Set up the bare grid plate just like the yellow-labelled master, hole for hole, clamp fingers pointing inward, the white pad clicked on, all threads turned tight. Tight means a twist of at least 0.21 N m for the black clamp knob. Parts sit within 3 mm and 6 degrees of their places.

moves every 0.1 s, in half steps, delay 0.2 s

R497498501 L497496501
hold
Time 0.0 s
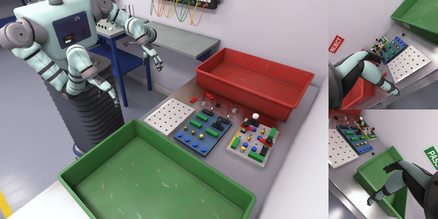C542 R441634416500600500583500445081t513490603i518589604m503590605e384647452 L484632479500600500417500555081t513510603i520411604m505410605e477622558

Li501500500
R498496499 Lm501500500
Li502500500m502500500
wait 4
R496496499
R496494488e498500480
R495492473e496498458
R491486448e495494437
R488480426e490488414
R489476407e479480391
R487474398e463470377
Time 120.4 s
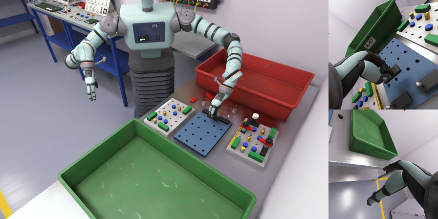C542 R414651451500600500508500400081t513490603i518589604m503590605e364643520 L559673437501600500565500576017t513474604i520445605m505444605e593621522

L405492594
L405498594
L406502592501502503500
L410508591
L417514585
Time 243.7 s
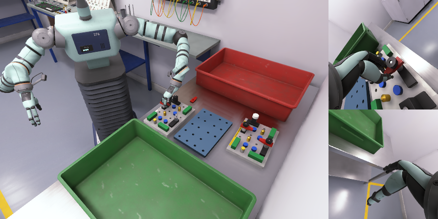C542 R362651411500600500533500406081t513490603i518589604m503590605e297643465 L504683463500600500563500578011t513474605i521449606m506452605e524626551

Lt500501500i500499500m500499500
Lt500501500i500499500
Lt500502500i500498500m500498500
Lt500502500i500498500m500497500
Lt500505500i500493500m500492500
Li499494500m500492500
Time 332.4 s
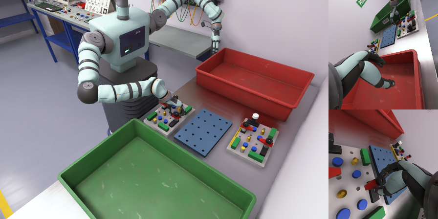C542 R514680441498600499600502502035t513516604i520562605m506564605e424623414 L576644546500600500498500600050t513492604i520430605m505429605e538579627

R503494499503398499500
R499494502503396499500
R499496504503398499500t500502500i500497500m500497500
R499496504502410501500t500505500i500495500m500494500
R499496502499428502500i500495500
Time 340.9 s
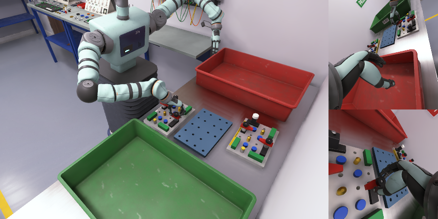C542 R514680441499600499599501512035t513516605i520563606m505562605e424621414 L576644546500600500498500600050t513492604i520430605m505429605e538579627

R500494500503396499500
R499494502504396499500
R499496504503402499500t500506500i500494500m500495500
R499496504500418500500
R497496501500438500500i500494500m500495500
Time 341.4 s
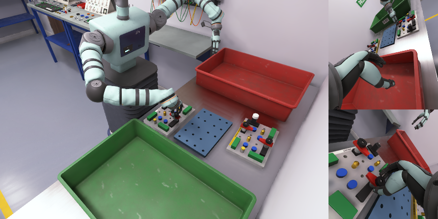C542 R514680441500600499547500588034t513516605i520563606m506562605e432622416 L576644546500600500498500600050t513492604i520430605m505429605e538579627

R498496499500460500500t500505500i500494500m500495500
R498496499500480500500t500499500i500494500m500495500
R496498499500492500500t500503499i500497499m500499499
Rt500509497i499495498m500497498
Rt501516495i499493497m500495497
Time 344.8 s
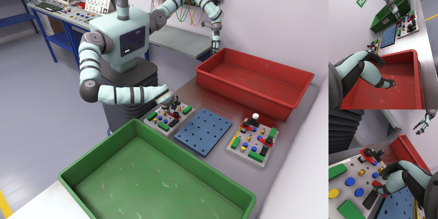C542 R508679445500600500553500585030t513518605i520561605m506560606e426622415 L576644546500600500498500600050t513492604i520430605m505429605e538579627

R497512501
R497506501500500500500
hold
hold
Rt500504500i500498500m500497500
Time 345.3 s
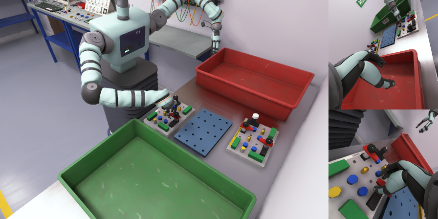C542 R508684445500600500553500585030t513518605i520561605m506560606e427625416 L576644546500600500498500600050t513492604i520430605m505429605e538579627

Rt500506500i500495500m500494500
hold
Rt500505500i500495500m500494500
Rt500504500i500495500m500494500
Rt499505500i500495500m500494500
Rt499503500i500495500m500499500
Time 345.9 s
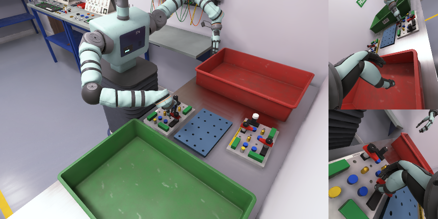C542 R508684445500600500553500585019t513524605i520556605m506554606e427625416 L576644546500600500498500600050t513492604i520430605m505429605e538579627

Rt499500500i500495500
Ri500495500
Ri500495500
Rt500507498i500499499m500496498
Rt501512497i499499499m499495498
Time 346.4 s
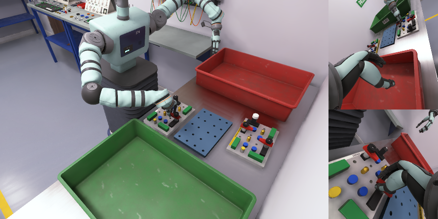C542 R508684445500600500553500585014t513525605i520549606m506552606e427625416 L576644546500600500498500600050t513492604i520430605m505429605e538579627

Rt501512497i499499499
Ri499497498m499495498
Ri499496498
hold
hold
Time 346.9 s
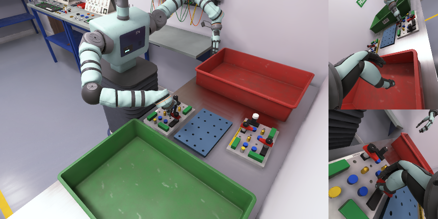C542 R508684445500600500553500585011t513527605i520549605m505552606e427625416 L576644546500600500498500600050t513492604i520430605m505429605e538579627

R499498502500508500500t501510497m500494498
R501498503500516500500
R499496502500512500500i500495499
hold
Rt500511497
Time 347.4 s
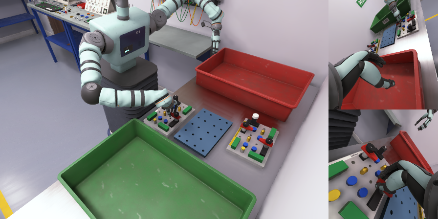C542 R508684446500600500558500581011t513527605i520549605m505552606e426625415 L576644546500600500498500600050t513492604i520430605m505429605e538579627

R497498501
Rm500493497
hold
Rt501509498i499496499m500495498
Rt500503499i500499499m500498499
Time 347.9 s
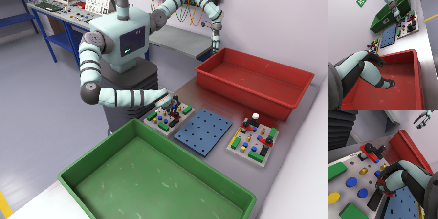C542 R508684446500600500559500580011t513527605i520549605m505552606e426624415 L576644546500600500498500600050t513492604i520430605m505429605e538579627

Rt500499500i500501500m500501500
Rt500499500i500502500m499502500
Rt500499500i500502500m499502500
Rt500498500i500503500m500503500
Rt500494500i500507500m500505500
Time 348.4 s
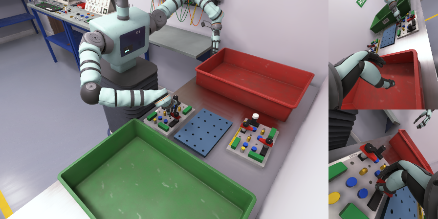C542 R508684446500600500559500580014t513525605i521550605m505553606e426624415 L576644546500600500498500600050t513492604i520430605m505429605e538579627

Rt500495500i500507500
hold
hold
hold
hold
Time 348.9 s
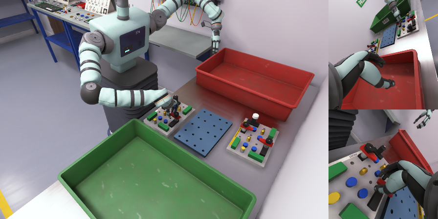C542 R508684446500600500559500580026t512520605i521558605m505558606e426624415 L576644546500600500498500600050t513492604i520430605m505429605e538579627

Rt500499499i499502500m500501499
R498494499t500498499i499503500m500502499
R498490499t500498500m500502500
R497486501i500501500
R497482501
R497474501
R498466499t501498500i500502500m500503500
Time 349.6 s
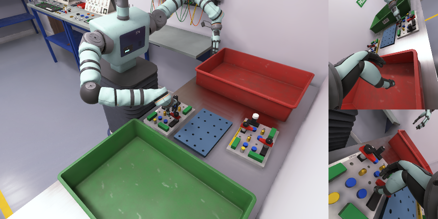C542 R508682446500600500559500580030t512518605i520561605m505560605e426624415 L576644546500600500498500600050t513492604i520430605m505429605e538579627

R501460498501492498500
R504460495501482498500i500502500
R510472491500470500500
R512484489499460502500t500499500
R515492488500456500500
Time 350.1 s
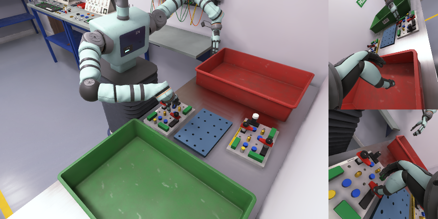C542 R509673445501600500552500586034t513516605i520563605m505563605e427620414 L576644546500600500498500600050t513492604i520430605m505429605e538579627

R515498486498454499500
R513502488498460499500
R509506493500470500500
R504510495500480500500
R501512498498490499500
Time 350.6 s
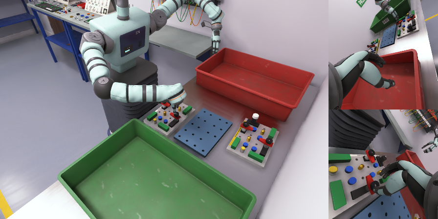C542 R513673441501600500515500599035t513516605i520563605m505563605e439621418 L577644546500600500498500600050t513492604i520430605m505429605e538579627

R498508499498496499500
hold
R498498499
hold
hold
R496506501
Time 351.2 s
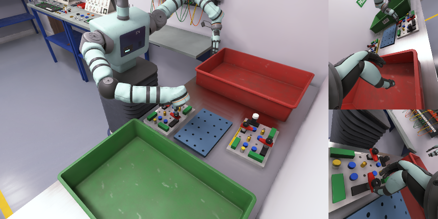C542 R514675441501600500507500600035t513516605i520563605m505563605e443622420 L576644546500600500498500600050t513492604i520430605m505429605e538579627

R496512501499500502500
R498514499
R498512499
R497508501
R497504501
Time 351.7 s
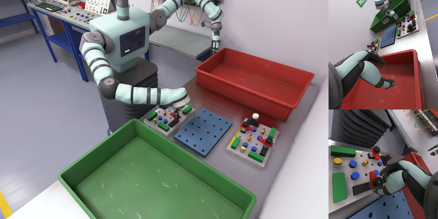C542 R514678441500600500507501600035t513516605i520563605m505563605e444623421 L577644546500600500498500600050t513492604i520430605m505429605e538579627

hold
hold
Rt500503500i500498500m500497500
Rt500506500i500495500m500495500
Rm500495500
Rt500505500i500495500m500495500
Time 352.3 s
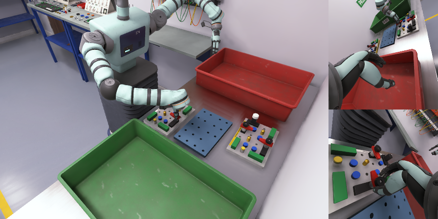C542 R514680441500600499507501600033t513517605i520562605m505562605e444624421 L577644546500600500498500600050t513492604i520430605m505429605e538579627

Rt500505500i500495500m500495500
Rt499500500i500495500m500495500
Rt500502500i500499500m500499500
Rt501512497i499496499m500495498
R496498499t502523493i499492497m500491496
Rt503528489i498488496m499488494
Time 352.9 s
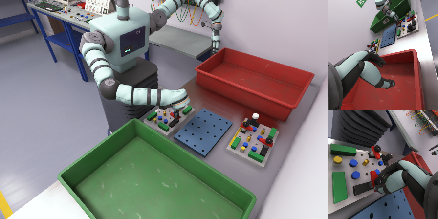C542 R514680441500600499507501600023t513520605i520556606m505556606e444624421 L577644546500600500498500600050t513492604i520430605m505429605e538579627

Rm499488494
Rt503526489i498486495m500486494
hold
Ri498485495
hold
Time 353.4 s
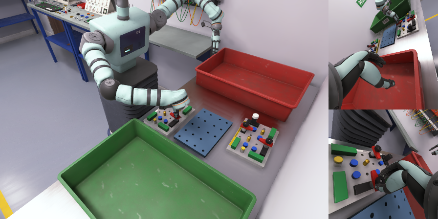C542 R514680441500600500507501600019t513524604i520556605m505555605e444624421 L577644546500600500498500600050t513492604i520430605m505429605e538579627

hold
R496496501501508498500e495494496
R496496501501520498500
R498496499501538498500t502525491i497487496m499487495
R498496499501554498500t503522493i498488497m499489496
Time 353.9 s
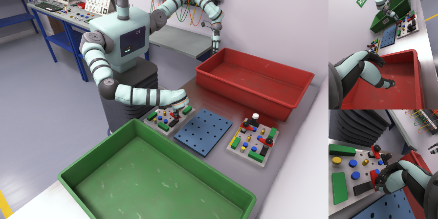C542 R514680441500600500512500599019t513524604i521555605m506555605e443624421 L577644546500600500498500600050t513492604i520430605m505429605e538579627

R496496501500572500500t504523491i498488496m499488495
R496496501500584500500t504525491i498487496
R496498499501596498500t505525491
R496498499501602498500
R496498501501600498500
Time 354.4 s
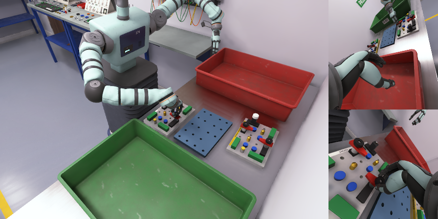C542 R514680441500600499569501573019t511524604i520555605m506555605e431622416 L576644546500600500498500600050t513492604i520430605m505429605e538579627

R495498502501596498500e484506498
R497498501501594498500
R498496499501592498500
R500496500499582497500
R500496500498568499500t507524491m498487495
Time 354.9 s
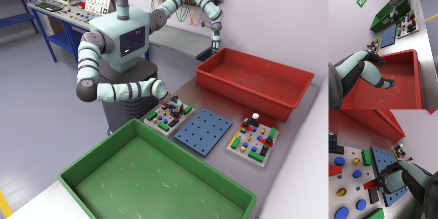C542 R514680441500600500599500490019t511524604i520555605m506556605e423620414 L576644546500600500498500600050t513492604i520430605m505429605e538579627

R498496499498548499500
R498496499498532499500
R498496499498518499500t510524491
hold
hold
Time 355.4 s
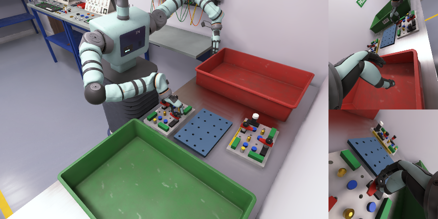C542 R514680441501600500583499445019t509524604i520555605m505555605e429626416 L577644546500600500498500600050t513492604i520430605m505429605e538579627

R497496501500484500500t509521493i498489497m500490496
R497496501500464500500t504509498i499496499m500496499
R496496499499440502500t499500500i500500499m500501500
R496498501499418502500t498499500i500501500
R496498501500406500500t497499500i500501500m500502500
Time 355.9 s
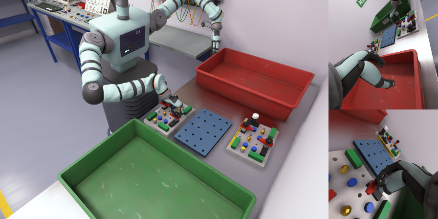C542 R514680441500600500592500461020t512523604i521556606m505555605e427625416 L577644546500600500498500600050t513492604i520430605m505429605e538579627

R497498501503408499500i500499500m500501500
R501496498501430498500t499498500i500502500m500502500
R501494498501454498500t500495500i500504500m500505500
R498496499503476499500t502496500m501504500
Rt502498500i499502500m501502500
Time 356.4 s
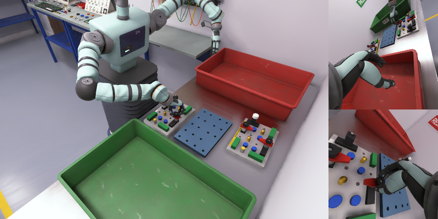C542 R514680441501600499594500534025t510520605i521558605m504558605e424618413 L577644546500600500498500600050t513492604i520430605m505429605e538579627

Rt502500500
R497496501t502505500i499496500m500497500
Rt501507500i500494500m500494500
Ri500494500
Rt500501500i500494500m500494500
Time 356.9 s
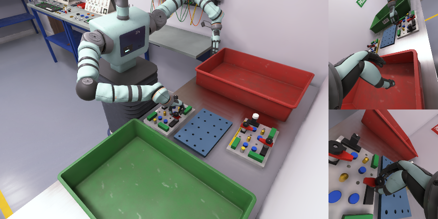C542 R514680441501600500592499540028t512520605i520559606m505560606e424618414 L576644546500600500498500600050t513492604i520430605m505429605e538579627

Rt500501499i500498499m500499499
Rt501511497i499494498m500496498
Rt502521494i499491497m500492497
Rt503526490i498488496m500489495
R496496501498502499500t503525491
R497496501497522501500i498487496
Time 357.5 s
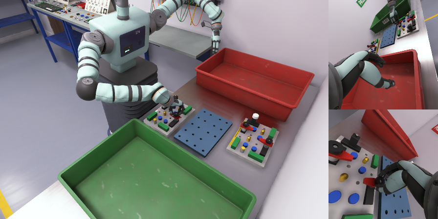C542 R514680441501600500592499540020t512523604i520555605m505555605e424618414 L577644546500600500498500600050t513492604i520430605m505429605e538579627

R497498501499546502500m499489496
R497498503502572501500e492530504
R496498501501590498500
R499496497499584497500t509524491m499488495
R499496497499564497500
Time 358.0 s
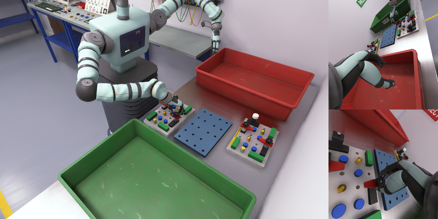C542 R514680441499600500600501500018t507524604i521554605m505556605e423619414 L577644546500600500498500600050t513492604i520430605m505429605e538579627

R498496499499534497500t513523491m499487494
R496496499500512500500
Rt515523491
hold
hold
